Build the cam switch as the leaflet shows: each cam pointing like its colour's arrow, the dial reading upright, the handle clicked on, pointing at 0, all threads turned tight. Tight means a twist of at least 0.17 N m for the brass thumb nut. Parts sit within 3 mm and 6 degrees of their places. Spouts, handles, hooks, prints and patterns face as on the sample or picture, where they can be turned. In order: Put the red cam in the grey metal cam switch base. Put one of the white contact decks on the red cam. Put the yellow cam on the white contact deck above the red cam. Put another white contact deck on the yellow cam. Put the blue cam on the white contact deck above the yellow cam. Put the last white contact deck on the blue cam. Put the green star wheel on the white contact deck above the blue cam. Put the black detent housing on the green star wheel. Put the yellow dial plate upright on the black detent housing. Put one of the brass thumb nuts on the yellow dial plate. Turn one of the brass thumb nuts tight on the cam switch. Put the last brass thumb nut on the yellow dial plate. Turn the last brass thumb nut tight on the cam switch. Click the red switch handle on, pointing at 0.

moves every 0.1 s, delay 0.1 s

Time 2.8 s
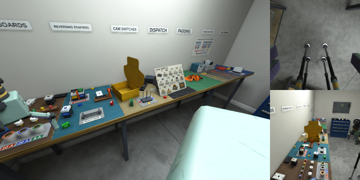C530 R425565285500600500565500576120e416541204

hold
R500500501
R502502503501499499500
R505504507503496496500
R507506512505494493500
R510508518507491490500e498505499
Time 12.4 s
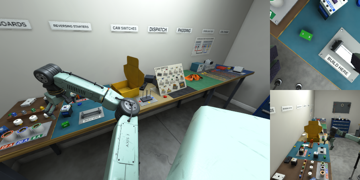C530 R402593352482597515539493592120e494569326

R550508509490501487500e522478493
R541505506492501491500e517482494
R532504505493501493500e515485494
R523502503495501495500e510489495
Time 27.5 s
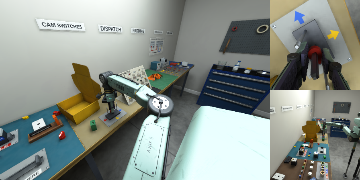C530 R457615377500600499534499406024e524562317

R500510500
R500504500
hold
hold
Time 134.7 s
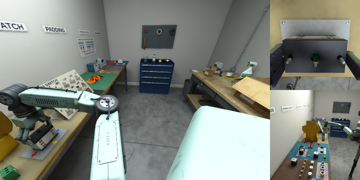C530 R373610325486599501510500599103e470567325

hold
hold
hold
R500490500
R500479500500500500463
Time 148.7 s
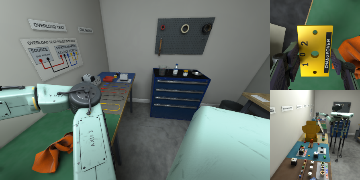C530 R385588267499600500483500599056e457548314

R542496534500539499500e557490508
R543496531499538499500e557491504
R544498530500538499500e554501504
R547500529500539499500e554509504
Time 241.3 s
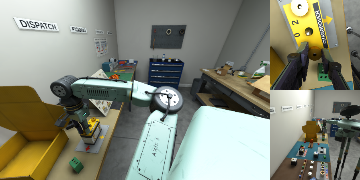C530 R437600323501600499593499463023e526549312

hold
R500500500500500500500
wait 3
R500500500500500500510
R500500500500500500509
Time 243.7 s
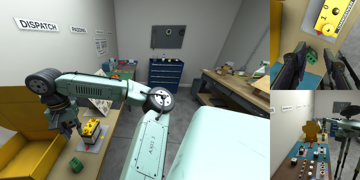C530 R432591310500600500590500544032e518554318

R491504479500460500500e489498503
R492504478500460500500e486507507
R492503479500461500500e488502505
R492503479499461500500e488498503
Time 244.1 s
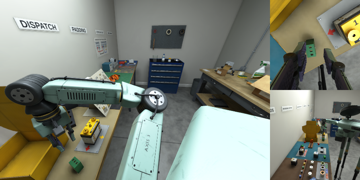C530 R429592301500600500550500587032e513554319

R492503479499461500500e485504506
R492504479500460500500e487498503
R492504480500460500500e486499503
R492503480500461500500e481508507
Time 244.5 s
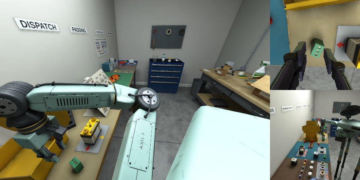C530 R426594293500600500500500600032e509554320

R491504479499461500500e482502505
R491504479499460500500e483498503
R492503479500461500500e480505505
R492503479500461501500e481503504
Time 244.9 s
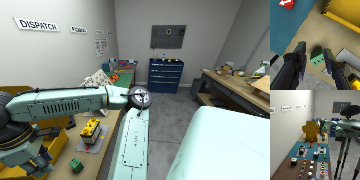C530 R422595284501600500444500583032e501555322

R492504479500461500500e482497501
R492503479500461500500e478503503
R492504479499460500500e474511505
R492504480499460500500e479501501
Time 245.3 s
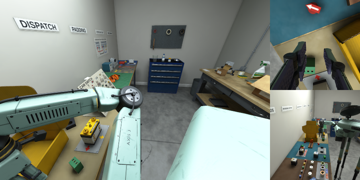C530 R418597274500600500405500531032e489557324

R492505479500461500500e479498499
R492505478500460500500e474506501
R491509480500461500500e477503500
R492514481500462500500e480502499
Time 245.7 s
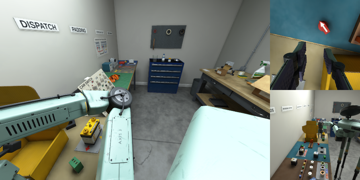C530 R415599265500600500404500472032e479557324

R493522481500465500500e479512502
R494529484499471501500e480521503
R496528491499483500500
R499521497500494500500
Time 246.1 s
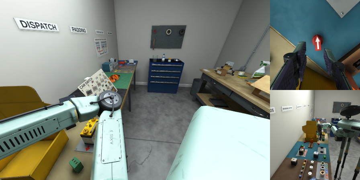C530 R412608258500600500425500434032e472562324

R500512499
hold
hold
hold
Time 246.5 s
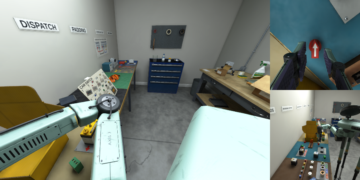C530 R412614257500600500429500430032e470566324

hold
R500500501
R500502501
hold
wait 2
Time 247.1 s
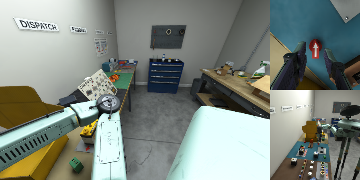C530 R412614257500600500429500430032e471566325

R500505500
R499510500
R499512500
R499512500
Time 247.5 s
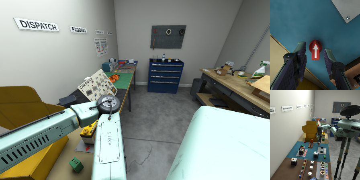C530 R412617257500600500429500430032e470567325

R499512500
R500510500e502502501
R500505500
R500501500
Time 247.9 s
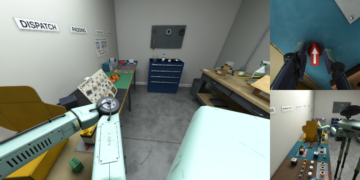C530 R412622257500600500429500430032e470569325

hold
R500500500500500500474
hold
hold
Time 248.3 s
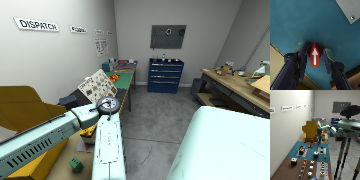C530 R411622257500600500429500430025e470569325

hold
hold
hold
hold
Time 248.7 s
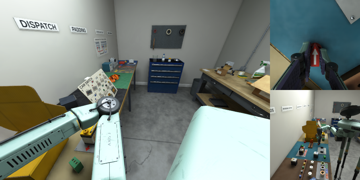C530 R411622257500600500429500430015e470569325

hold
hold
hold
R500491500
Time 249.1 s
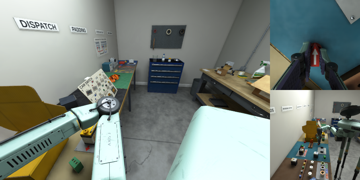C530 R411622257500600500429500430014e470569325

R501479501
R502465505500504500500
R503456510500510500500e513478498
R508460523500521500500e529477499
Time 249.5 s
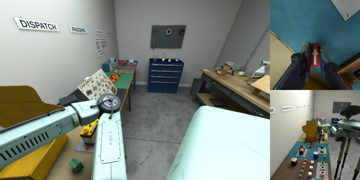C530 R412611259500600500426500433014e472565325

R513469536500533500500e543481499
R515480542499539500500e548487498
R515487543500540499500e548489497
R515491543500540499500e543489494
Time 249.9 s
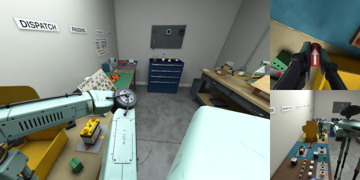C530 R417599274499600499403499475014e488558324

R516492543501540499500e541489491
R516491544501540500500e538489489
R515491543501539500500e534489488
R515491543500540500500e530488487
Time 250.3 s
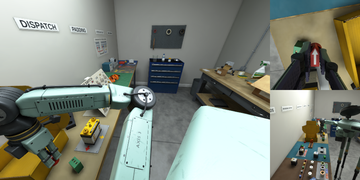C530 R424594295500600499409500541014e509552320

R515491543500539500500e526487487
R515491543501539500500e522487486
R515492542501539499500e518487487
R515491542501539499500e514486487
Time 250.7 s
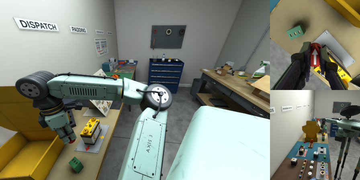C530 R430591311500600499441500581014e518548315

R515491542500539500500
R514494540501537500500e508503498
R512499534501532500500e505507502
R508508522500521500500
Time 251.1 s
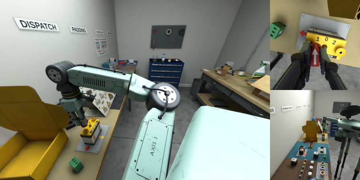C530 R436588329500600499493501600014e522546312

R504513511500511499500
R501510504
R500504501501500500500
R500500500
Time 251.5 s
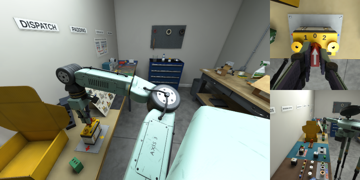C530 R438592333500600499509501600014e524548313

hold
hold
R499504499
R500508499
R500511499
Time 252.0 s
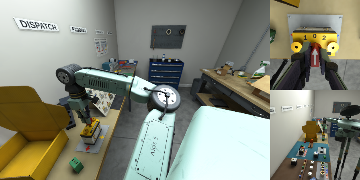C530 R438592333500600500508500600014e524548313

R500511500
R500510500
R500510500e502502500
R500510500
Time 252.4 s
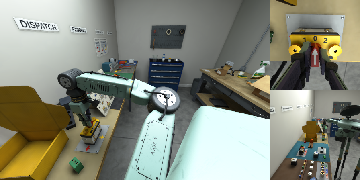C530 R438597333500600500508500600014e524551314

R500513500
hold
R500514500
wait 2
R500516500
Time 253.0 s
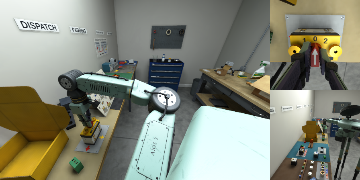C530 R437598334500600501508499600014e524551314

R500518500
R500518500
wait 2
R500513500
R500508500
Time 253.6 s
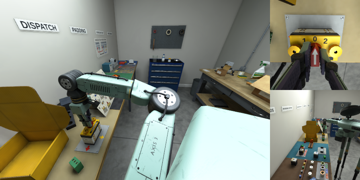C530 R437598334500600501509499600014e524551314

R500503499
R500499499
R500498499
hold
hold
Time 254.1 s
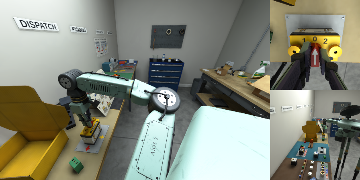C530 R438597333500600500508500600014e525551313

R500500500
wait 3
R500500499500500500510
R500500500500500500508
hold
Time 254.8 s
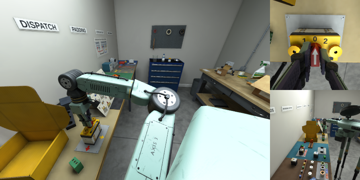C530 R438597333500600500508500600017e525551314

R500500500
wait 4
R500499500
R500497500
hold
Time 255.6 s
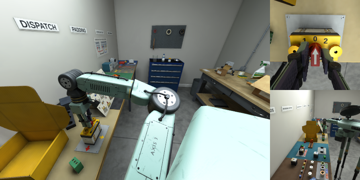C530 R438597333500600500508500600022e524551314

hold
hold
R500493499
R501485497500500500537
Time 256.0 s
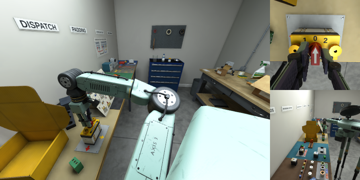C530 R438597333500600500508500600022e524551314

R505477490
R509473483e507486489
R512475477e511491489
R515479472e513497491
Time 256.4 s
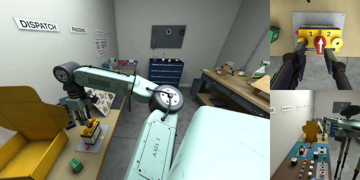C530 R439588329500600500508500600038e526547311

R515482471e513502494
R514483472e511502495
R511487478
R508492485
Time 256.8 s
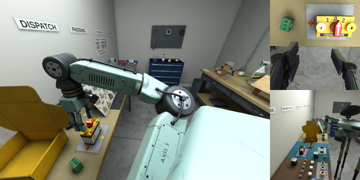C530 R446579317500600501508499600059e531546308

R504496493
hold
hold
hold
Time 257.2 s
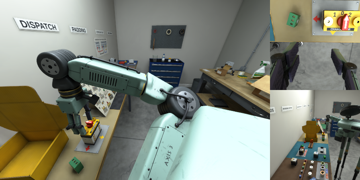C530 R448577313500600500508500600059e533546306

hold
hold
R500501500
R500502500
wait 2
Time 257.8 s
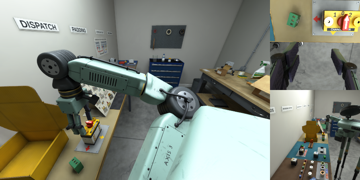C530 R448577313500600500508500600059e533546306

hold
hold
hold
hold
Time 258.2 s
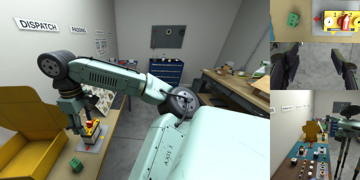C530 R448577313500600500508500600059e533546306

hold
hold
hold
hold
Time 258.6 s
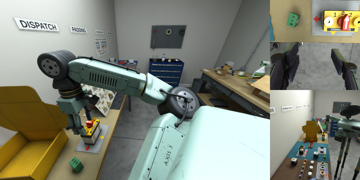C530 R448577313500600500508500600059e533546306

done
